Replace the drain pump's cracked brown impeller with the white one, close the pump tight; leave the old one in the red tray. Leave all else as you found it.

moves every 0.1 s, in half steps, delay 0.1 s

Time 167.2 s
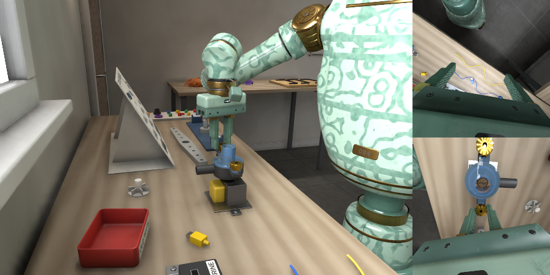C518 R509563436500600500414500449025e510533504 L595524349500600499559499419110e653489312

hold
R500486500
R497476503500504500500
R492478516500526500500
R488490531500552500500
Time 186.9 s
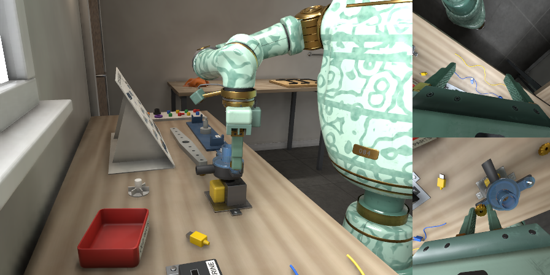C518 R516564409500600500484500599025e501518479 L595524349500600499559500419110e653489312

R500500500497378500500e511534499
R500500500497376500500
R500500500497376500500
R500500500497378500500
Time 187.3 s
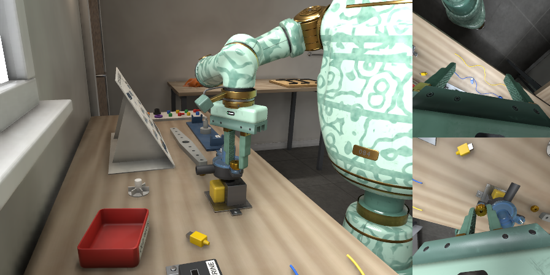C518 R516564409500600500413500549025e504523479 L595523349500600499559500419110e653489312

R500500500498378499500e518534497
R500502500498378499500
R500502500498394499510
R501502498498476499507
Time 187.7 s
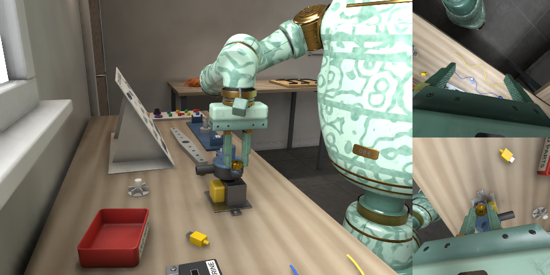C518 R515564409500600500406500467027e507529478 L595524349500600499559500419110e653489312

R501502498498566499500
R500498500500614500500e485476506
R502498501500622500500
R502498501500622500500
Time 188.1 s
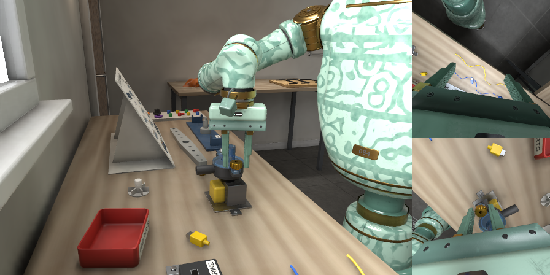C518 R516565409500600500405500530032e504525479 L595524349500600499559499419110e653489312

R500498500500622500500
R502500501501622498500e490474502
R502500501501622498500
R500498500500624500500
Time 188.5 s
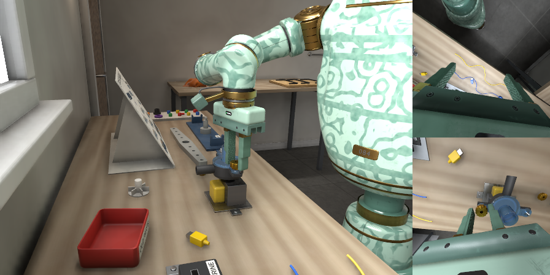C518 R516565409500600500464500593032e502519479 L595523349500600499559499419110e653489312

R499498502500624500500
R502498501500622500500e493478502
R502500501501622498500
R500500500501622498500
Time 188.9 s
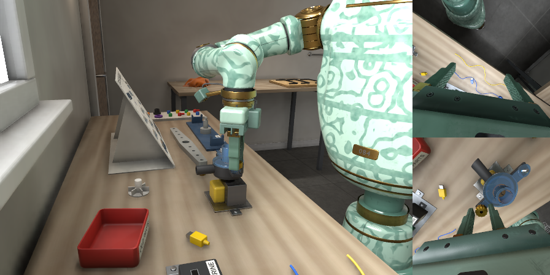C518 R516565409500600500550500586032e500514480 L595523349500600499559499419110e653489312

R500498500500622500500
R500498500500622500500
R502498501501622498500
R502498501501622498500e496480499
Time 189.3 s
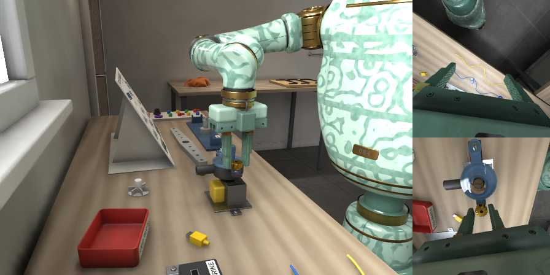C518 R515565409500600500599500515032e499507479 L595524349500600499559499419110e653489312

R500500500500622500500
R500500500500622500500
R500498500500622500500
R502498501500622500500
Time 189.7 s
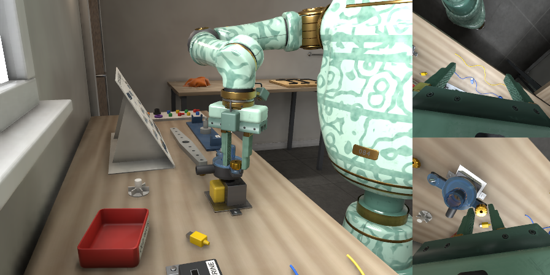C518 R515565409500600500574500432032e498503479 L595523349500600499559499419110e653489312

R502498501501622498500
R502500501501622498500
R500500500500614500500e498482499
R500498500500574500500
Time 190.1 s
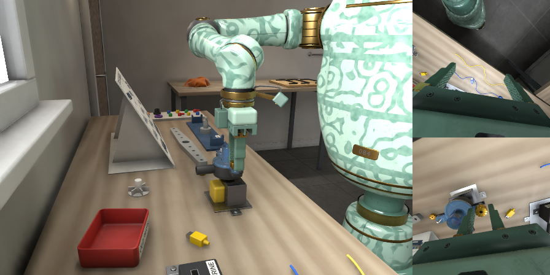C518 R515565409500600500496500400032e498497478 L595524349500600499559499419110e653489312

R502498501500528500500
hold
hold
R500500500500450500468
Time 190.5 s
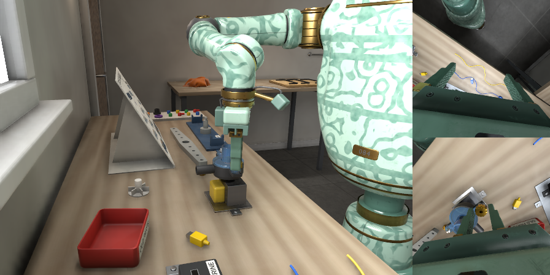C518 R516565409500600500483500401032e498497478 L595524349500600499559499419110e653489312

R500500500500400500500
R500500500500378500500
R500500500498378499500
R500500500498378499500
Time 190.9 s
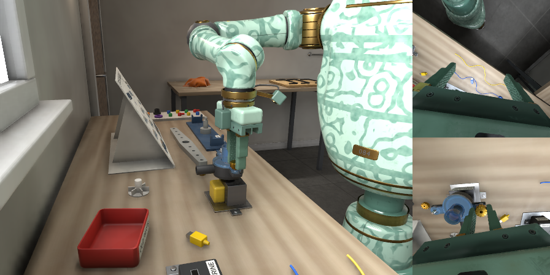C518 R516565409500600500558500419025e498501479 L595524349500600499559500419110e653489312

R500500500499378502500e503532505
R500500500497378500500
R500500500498378499500
R500500500500376500500
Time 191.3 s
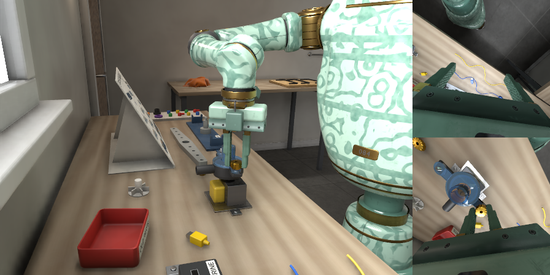C518 R516565409500600500600500494025e499507479 L595523349500600499559500419110e653489312

R500500500498376499500
R500500500498378499500
R500500500500378500500e507530501
R500500500500378500500
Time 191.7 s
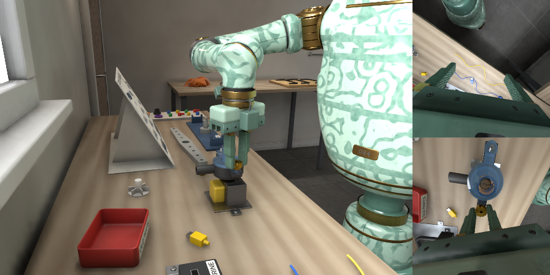C518 R515565409500600500567500575025e500512480 L595523349500600499559500419110e653489312

R500500500498378499500
R500500500498378499500
R500500500497378500500
R500500500499376502500e511532499
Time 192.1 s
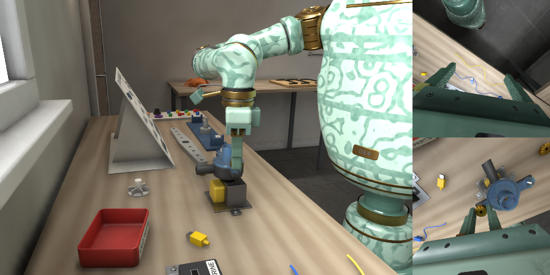C518 R515565409500600500484500599025e501517480 L595524349500600499559500419110e653489312

R500500500499376502500
R500500500497378500500
R500500500498378499500
R500500500498378499500e515534497
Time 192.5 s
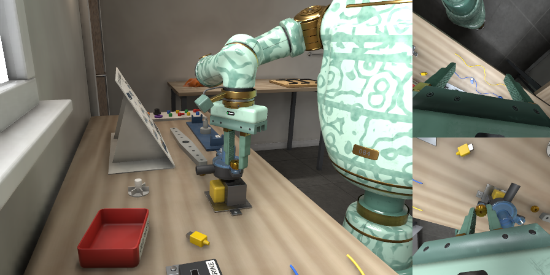C518 R515564409500600500413500549025e503523479 L595524349500600499559500419110e653489312

R500500500497378500500
R500500500497378500500
R500500500498394499510
R500500500500476500507e506510499
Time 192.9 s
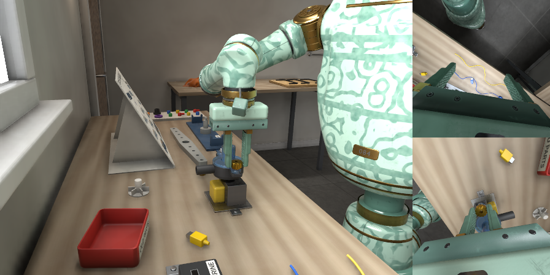C518 R515564409500600500406500467035e506529478 L595524349500600499559500419110e653489312

R500500500500566500500
R502500501500614500500
R502500501500622500500
R502500501500622500500e486474504
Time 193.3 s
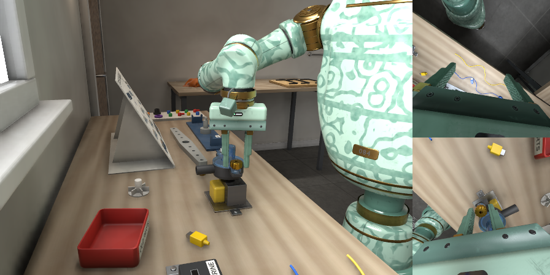C518 R515565409500600500405500530032e504524479 L595524349500600499559499419110e653489312

R500498500500622500500
R500498500501622498500
R500498500501622498500e490474502
R502500501500622500500
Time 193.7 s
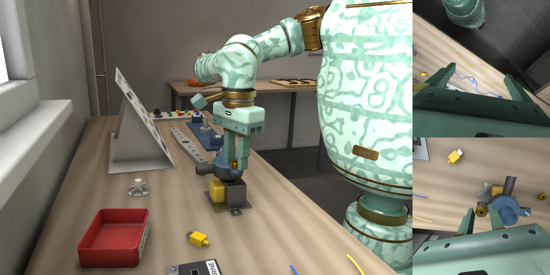C518 R515565409500600500464500593032e502519479 L595523349500600499559499419110e653489312

R502500501500622500500
R502498501500622500500
R500498500500622500500
R500498500501622498500e494478501
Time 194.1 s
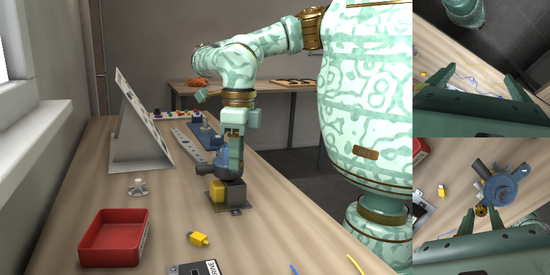C518 R515565409500600499550501587032e500513480 L595524349500600499559499419110e653489312

R500498500501622498500
R502500501501624498500
R502500501500624500500
R502498501500622500500
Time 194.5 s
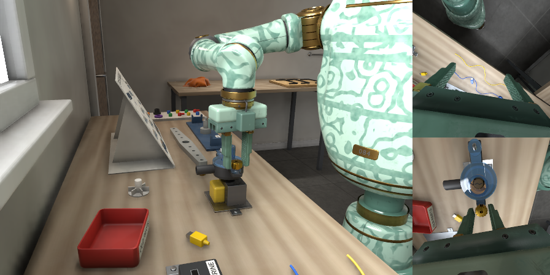C518 R516565409500600500599500515032e499508479 L595524349500600499559499419110e653489312

R500498500500622500500e497480497
R500498500501622498500
R500500500501622498500
R502498501500622500500
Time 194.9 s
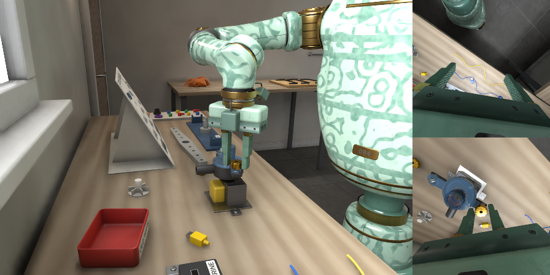C518 R515565409500600500574500433032e498503479 L595524349500600499559499419110e653489312

R502498501500622500500
R502500501500622500500
R500500500501614498500
R500498500500572500500
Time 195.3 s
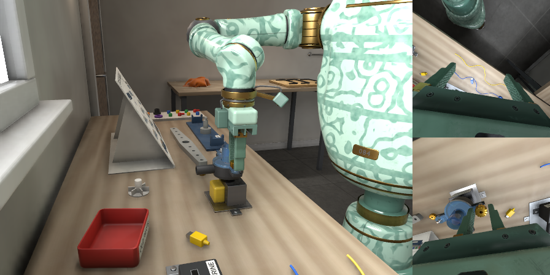C518 R515565409500600500496500400032e498497478 L595524349500600499559499419110e653489312

R500498500500528500500
hold
hold
R502500501500452500468e499516507
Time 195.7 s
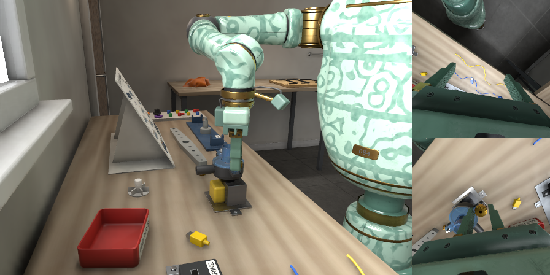C518 R515565409500600500483500401032e498496478 L595524349500600499559499419110e653489312

R502498501500406500500
R500498500498386499500
R500498500498386499500
R500498500499386502500
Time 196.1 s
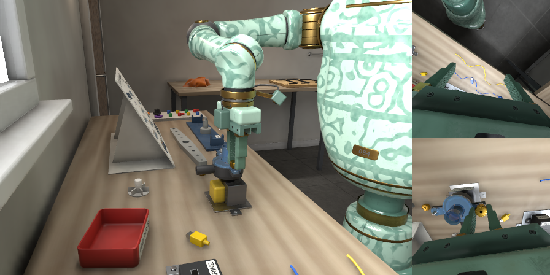C518 R515565409500600500555500416025e498501479 L595524349500600499559500419110e653489312

R500498500499384502500
R500498500498384499500e503530505
R500498500498386499500
R500498500498386499500
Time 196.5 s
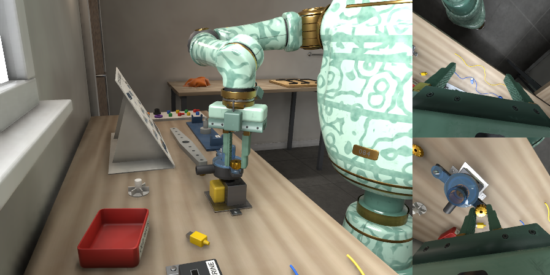C518 R516565409500600500599500485025e498506479 L595524349500600499559500419110e653489312

R500498500497384500500
R500496500497384500500
R500496500500386500500
R500496500499386502500e507526501
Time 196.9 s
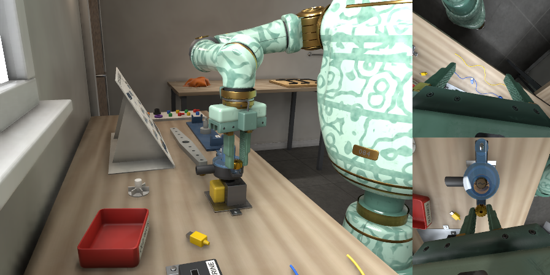C518 R516565409500600500577500563025e499511479 L595524349500600499559500419110e653489312

R500496500499384502500
R500496500499384502500
R500496500499386502500
R500496500499386502500e508526499
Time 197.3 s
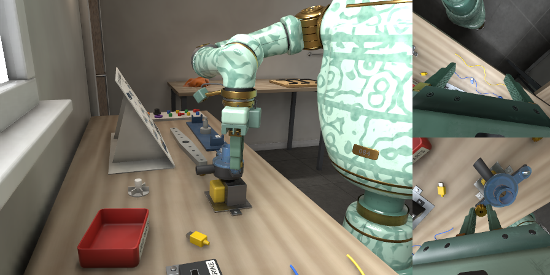C518 R516564409500600500505500600025e501516479 L595524349500600499559500419110e653489312

R500496500498384499500
R500494500498384499500
R498494499497386500500
R498494499497386500500e511530499
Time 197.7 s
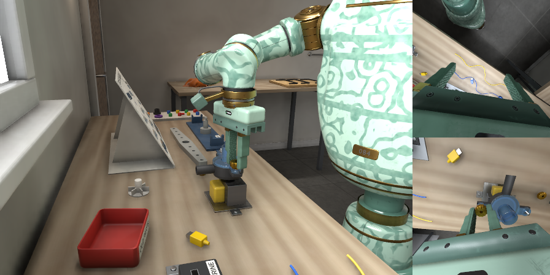C518 R516564409500600501429500570025e503521479 L595524349500600499559500419110e653489312

R498494499497384500500
R500494500497384500500
R500494500497386500500
R501494498498386499500e516530493
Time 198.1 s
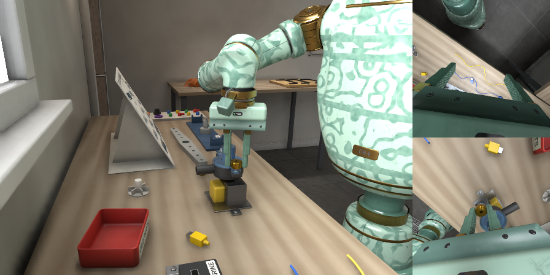C518 R515564409500600500400500494025e505527479 L595523349500600499559500419110e653489312

R501494498498392499500
R500500500500432500500
R500500500500474500500
hold
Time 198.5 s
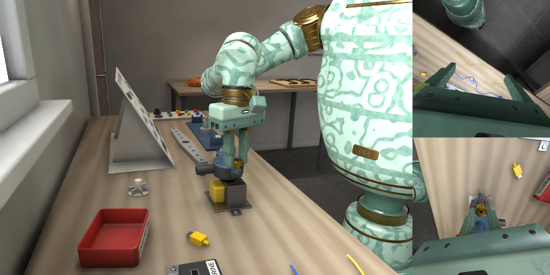C518 R515564409500600500416500445025e507531477 L595524349500600499559500419110e653489312

hold
R502486501
R504472498500504500500
R517472483500520500500
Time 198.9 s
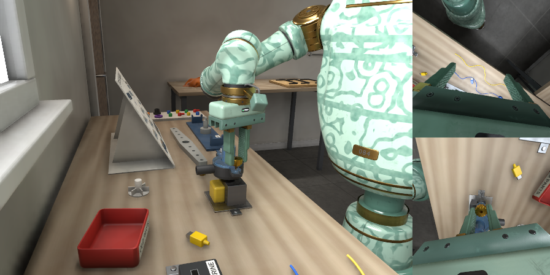C518 R516561409500600500416500446025e506528477 L595524349500600499559499419110e653489312

R533488465500538500500
R546532450500554500500
R554576443500564500500e540550450
R555602442500566500500e556570453
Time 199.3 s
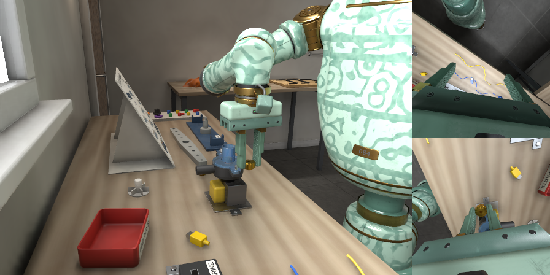C518 R524567400500600501402500479025e509530468 L595524349500600499559499419110e653489312

R551604446499566502500e561570460
R543594457497562500500
R530580470497554500500
R515556484499532502500
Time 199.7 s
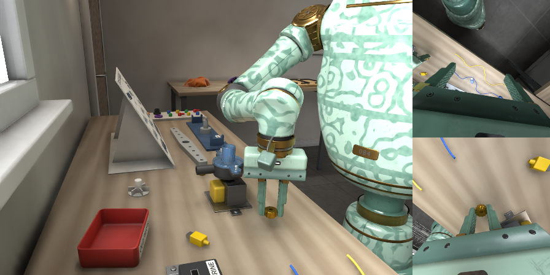C518 R533587390500600500403500523025e521542461 L595524349500600499559499419110e653489312

R507534495
R503516500
hold
hold
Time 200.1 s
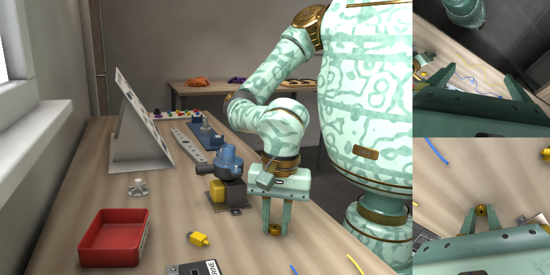C518 R534591389500600500404500528025e523544460 L595523349500600499559499419110e653489312

R500502500500500500512
hold
hold
hold
